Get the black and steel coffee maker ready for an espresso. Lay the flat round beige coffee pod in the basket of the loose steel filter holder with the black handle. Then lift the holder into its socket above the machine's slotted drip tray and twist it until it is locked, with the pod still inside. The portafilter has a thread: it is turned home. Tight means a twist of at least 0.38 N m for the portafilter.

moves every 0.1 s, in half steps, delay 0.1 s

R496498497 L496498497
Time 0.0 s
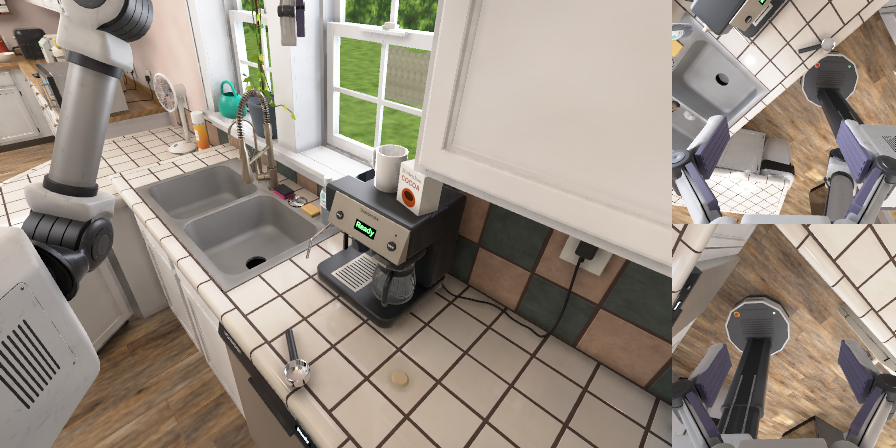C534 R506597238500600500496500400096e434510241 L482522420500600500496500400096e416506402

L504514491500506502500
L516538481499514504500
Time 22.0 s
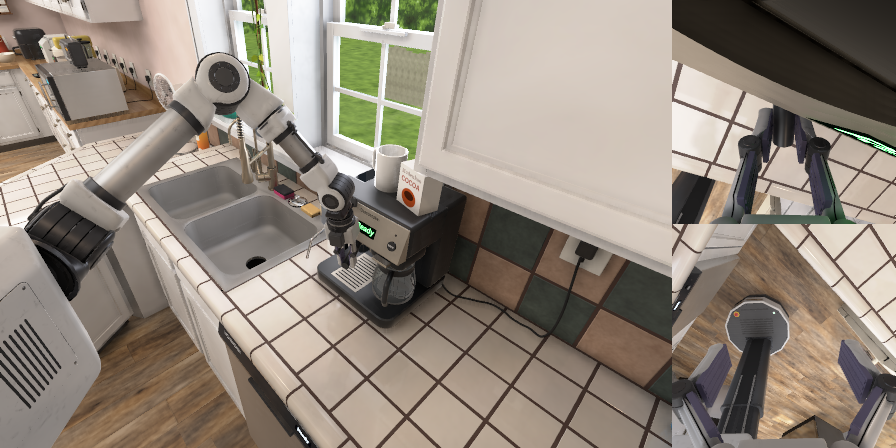C534 R506597238500600500496500400096e434510241 L508650426515598511592490461020e443541426

L496486499
L494488501502502500500
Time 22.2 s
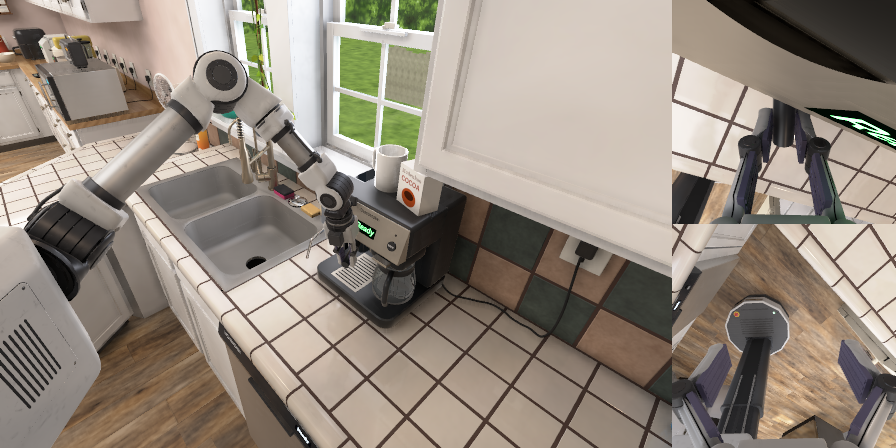C534 R506597238500600500496500400096e434510241 L508649426515598511592490461020e443541426

L492488500502506500500
L489490502502508498500
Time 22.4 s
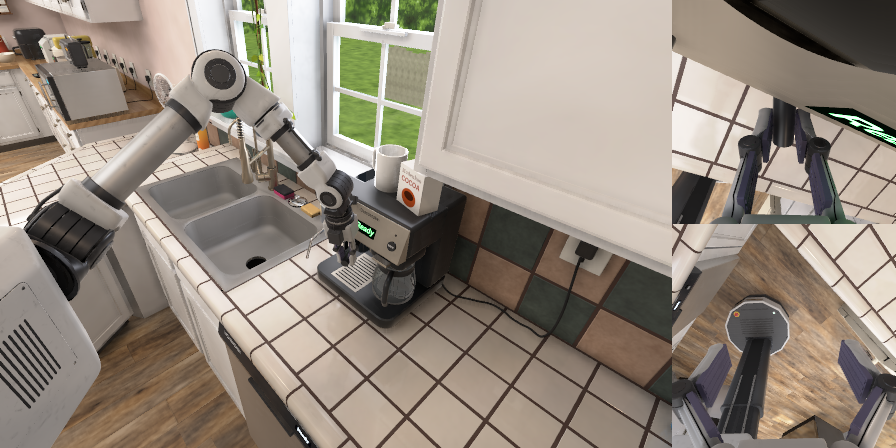C534 R506597238500600500496500400096e434510241 L508648426515598511591490460020e442540427

L485492503502512498500
L480494506500516500500
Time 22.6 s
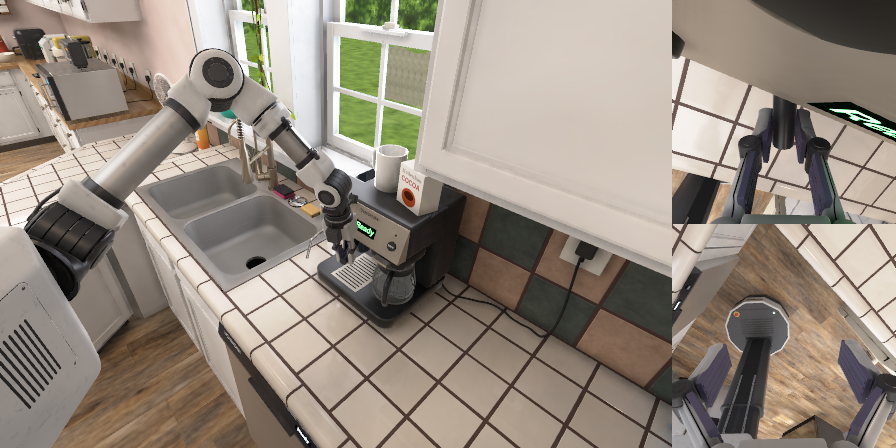C534 R507597238500600500496500400096e434510241 L507648427516598510589490455020e440541429

L476494510500522500500
L471494515500528500500
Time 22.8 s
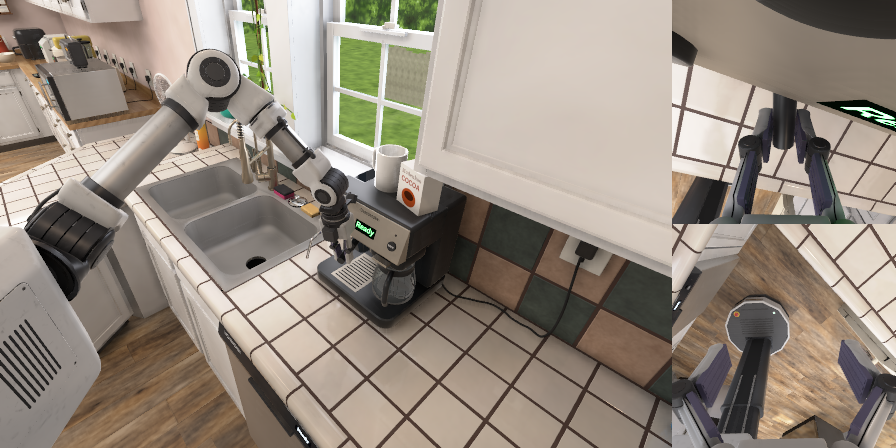C534 R506597238500600500496500400096e434510241 L505648428517598509586490449020e437542432

L468494518500532500500
L465494522500534500500
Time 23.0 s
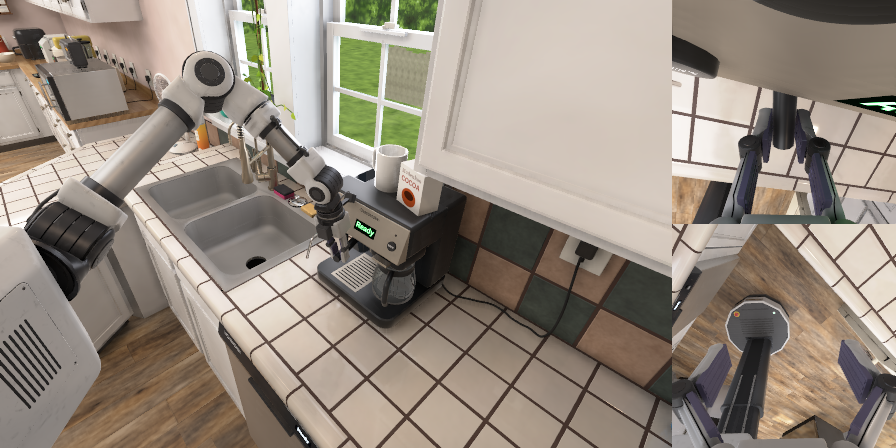C534 R506597238500600500496500400096e434510241 L502648430518598507579490440020e432544437

L466494526500536500500
L466494528500538502500
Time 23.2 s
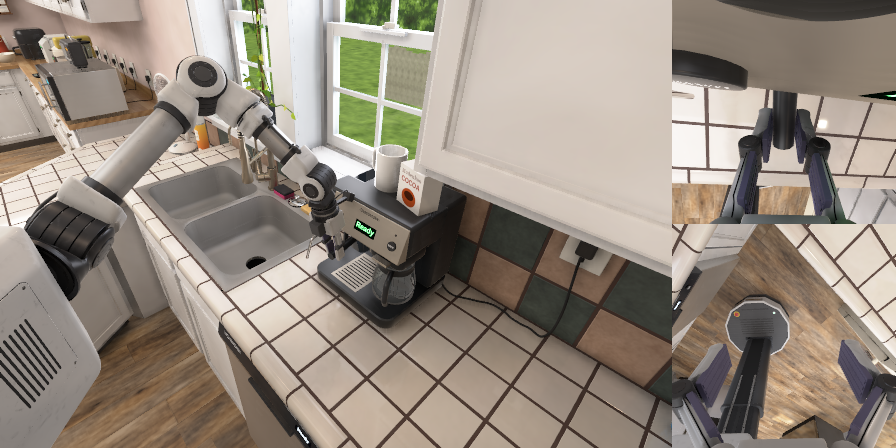C534 R506597238500600500496500400096e434510240 L499648432519598504570490430020e425548443

L470494531502536502500
L472494531502534500500
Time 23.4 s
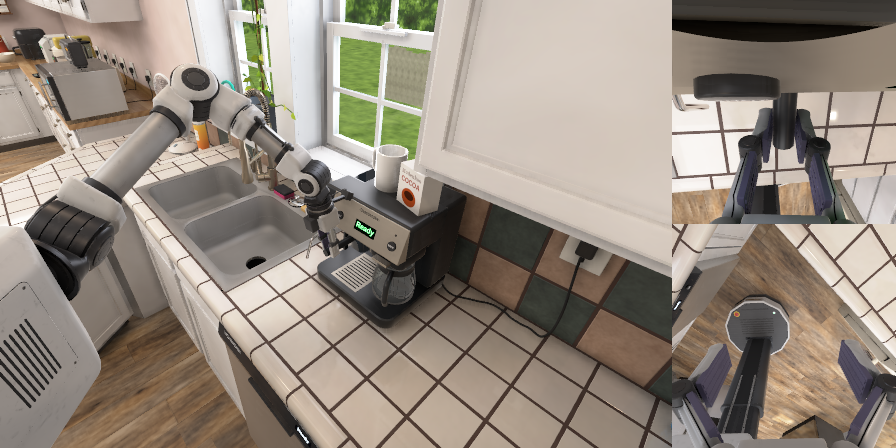C534 R506597238500600500496500400096e434510240 L496648436519598501557490419020e419553448

L476494530502534500500
L478496528502530500500
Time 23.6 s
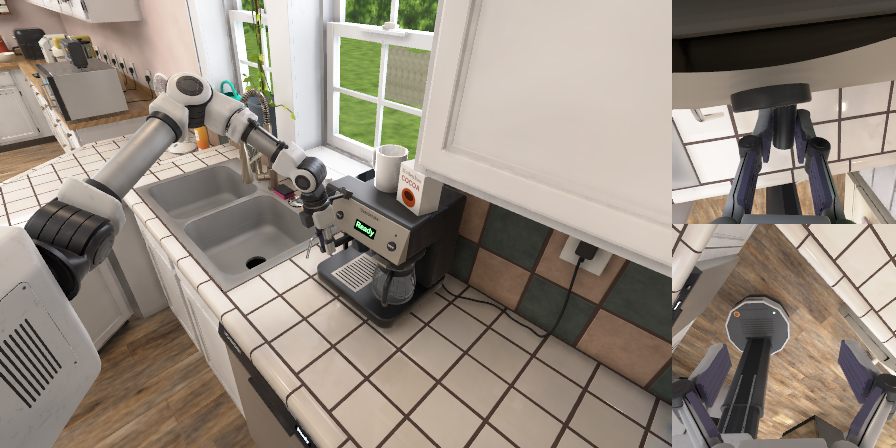C534 R506597238500600500496500400096e434510240 L494648439519598499550490414020e414559452

L481496525502526500500
L486494522502520500500
